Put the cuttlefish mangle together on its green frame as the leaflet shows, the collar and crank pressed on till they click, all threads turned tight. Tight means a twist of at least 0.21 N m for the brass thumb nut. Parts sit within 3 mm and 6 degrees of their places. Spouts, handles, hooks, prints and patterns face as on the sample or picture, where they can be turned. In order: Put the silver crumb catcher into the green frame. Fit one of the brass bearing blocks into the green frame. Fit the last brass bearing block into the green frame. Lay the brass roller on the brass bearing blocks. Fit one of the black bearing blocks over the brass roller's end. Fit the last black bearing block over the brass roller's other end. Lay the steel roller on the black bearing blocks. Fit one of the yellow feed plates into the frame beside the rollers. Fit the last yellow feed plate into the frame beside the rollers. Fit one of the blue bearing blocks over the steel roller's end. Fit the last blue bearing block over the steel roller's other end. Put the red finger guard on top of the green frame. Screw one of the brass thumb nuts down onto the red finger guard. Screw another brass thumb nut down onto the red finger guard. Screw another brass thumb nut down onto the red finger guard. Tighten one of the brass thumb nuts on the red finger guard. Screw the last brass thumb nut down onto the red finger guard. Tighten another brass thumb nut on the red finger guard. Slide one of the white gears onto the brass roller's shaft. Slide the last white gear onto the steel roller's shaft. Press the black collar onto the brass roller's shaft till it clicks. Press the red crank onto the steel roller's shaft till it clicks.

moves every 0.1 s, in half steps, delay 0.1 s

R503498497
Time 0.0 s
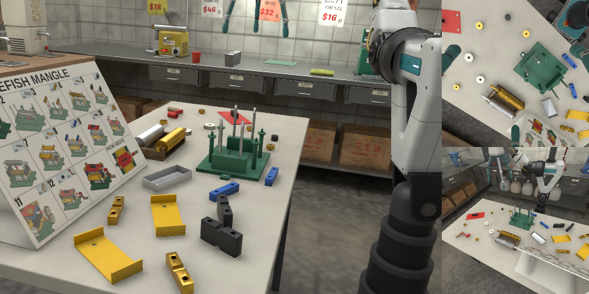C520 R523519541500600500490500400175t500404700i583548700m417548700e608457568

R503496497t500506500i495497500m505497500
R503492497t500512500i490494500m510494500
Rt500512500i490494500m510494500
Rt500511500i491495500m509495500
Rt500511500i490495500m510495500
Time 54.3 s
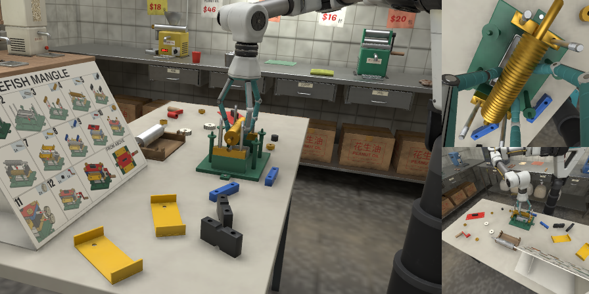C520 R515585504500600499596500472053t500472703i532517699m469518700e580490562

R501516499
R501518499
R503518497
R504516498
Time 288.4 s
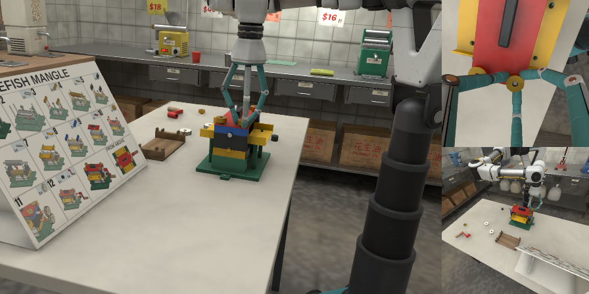C520 R515571483501600500583500445020t500484698i515505698m487511698e518499571

R503496497500514500500
R503496497499512501500
R503496497499512501500t501536484i449484472m542463470
R503496497500512500500
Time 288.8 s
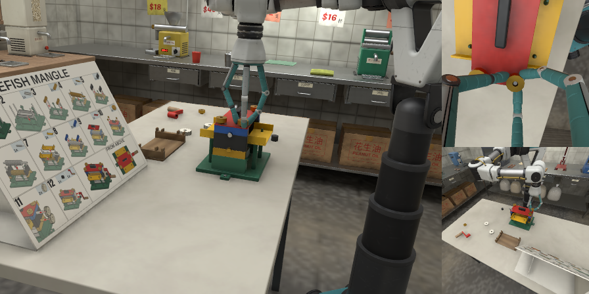C520 R515571483500600500579500439020t500484698i516504698m488512698e518500571

R503496497500512500500t501535485i448485472
R503496497501510501500t501535484m541462470
R503496497501508501500t501536484i447486471m541461470
hold
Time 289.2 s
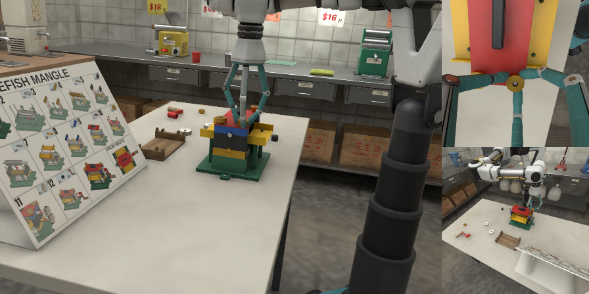C520 R515571483500600500575500434020t500484698i515504698m487512698e518500571

hold
Rt501535485i447487472m540460470
hold
R503496497500500500500t501527489i460484480m535473479
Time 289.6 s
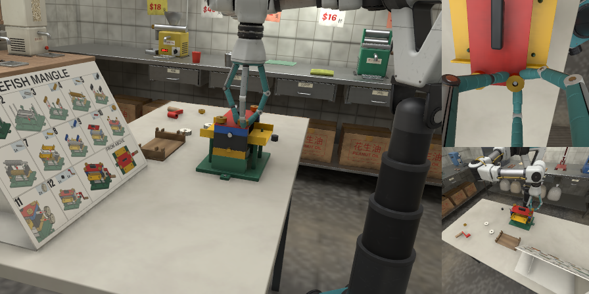C520 R515571483500600501575500434020t500484698i515505698m487511698e518500571

R503496497500496500500t500509497i485497495m511489495
R503496497500486500500t500499500i500501500m499500500
R503496497500468500500t500499500i501501500m499501500
R503498497500448500500t500499500i501501500m499501500
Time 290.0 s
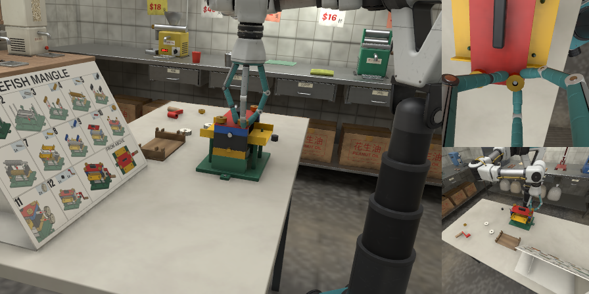C520 R515571483500600500580500441025t500481698i518505699m486512699e518500571

R501498499500426500500t500499500i501501500m499501500
R501498499500410500500
R501498499500400500500
R503498500500402500500i499499499
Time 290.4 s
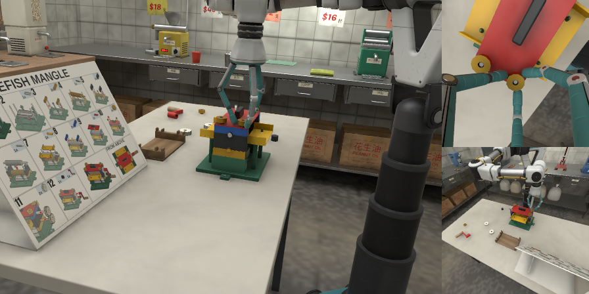C520 R515571483500600500599500488028t500480698i519507699m485513699e517499571

R503498500500432500500t500502500
R503498500500466500500
hold
hold
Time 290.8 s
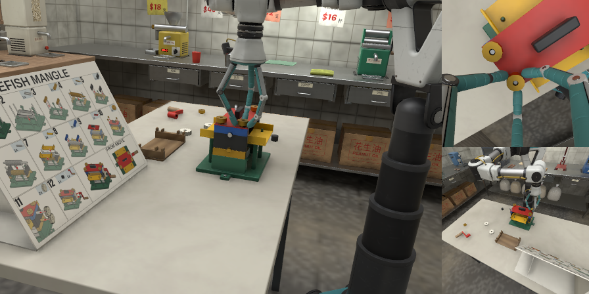C520 R515571483500600500598499518027t500481698i519507698m485513699e517498571

Rt500500499
Rt500497501i500504501m499496501
R503498497500502500500m501495500
R503498497500504500500t500497501m502496500
R503498497499506501500t500504499i494497498m505496498
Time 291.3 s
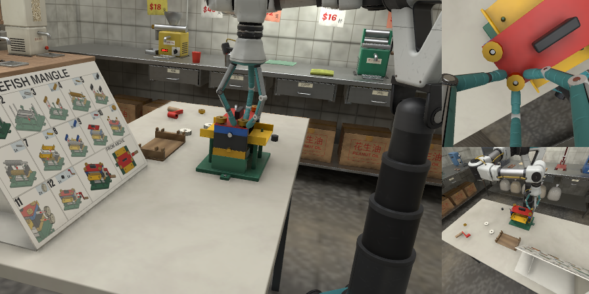C520 R515571483501600500599499517028t500478699i519510699m484510699e517499571

Rt500512497i484491495m514491495
R503498500500506500500t500519494i476486490m523486490
R501498499500506500500t500514495i479488492m520488491e502494504
R501496499500506500500m520488491
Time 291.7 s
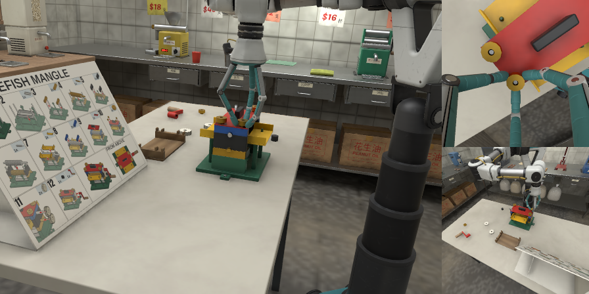C520 R515571483501600500599499514022t500483698i516508698m486509699e518498571

R501496499501504501500i479489492m520487491
Ri478489491m521486491
R501496499500502500500t500514495i477489491
Rm521486490
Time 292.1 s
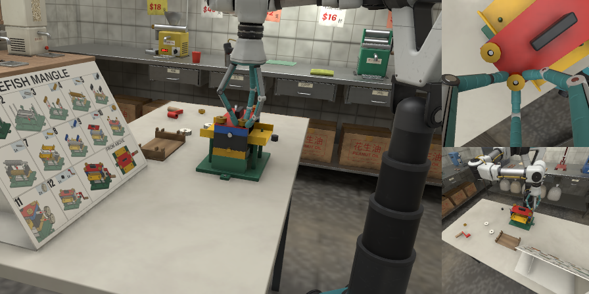C520 R515571483500600501599500512021t500483698i516509699m487509699e517498571

Rt500515495i475487490m523485489
hold
Rt500519493i470485487m528482486
R503496500501502501500t500532486i455476475m542473474
R503496500501504501500t500534485i453475473m545472472
R503496500500508500500
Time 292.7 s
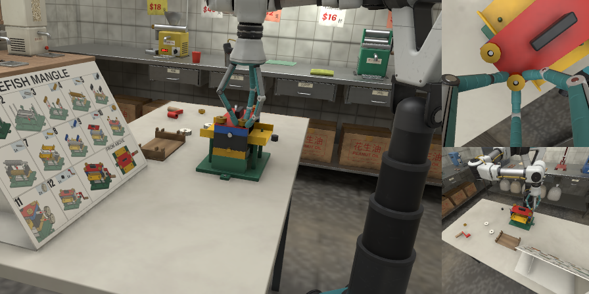C520 R515571483500600500599500511020t500484697i516508698m487509698e517498571

R503496500500510500500m545471472
R503496500500512500500i452476472
R503496500500514500500
R503496500500516500500
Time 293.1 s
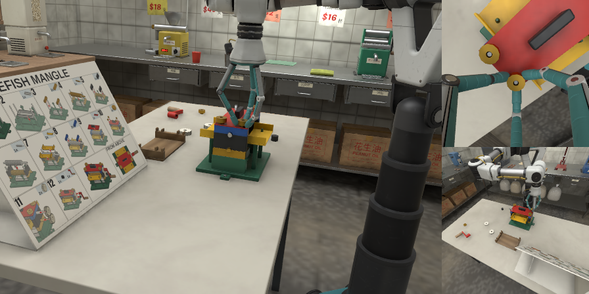C520 R515571483501600500600499505020t500484697i516508698m488510698e518498571

R503496500500516500500
R503496500501514501500i450478472m542469472
R503496500501514501500
R503496500500512503500i449480472m541468472
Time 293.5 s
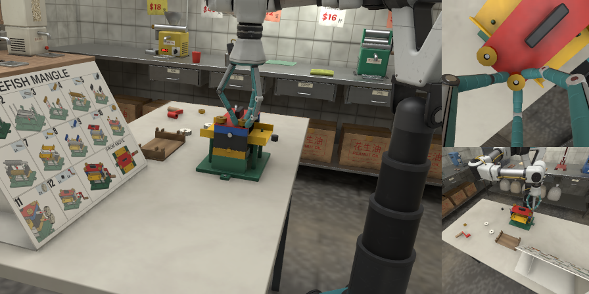C520 R515572482501600500600499496020t500484697i517506698m489511698e518498571

R503496500499512501500
R504496501500512500500i448482472m540467472
R503496500500512500500
R503496500500512500500m539466472
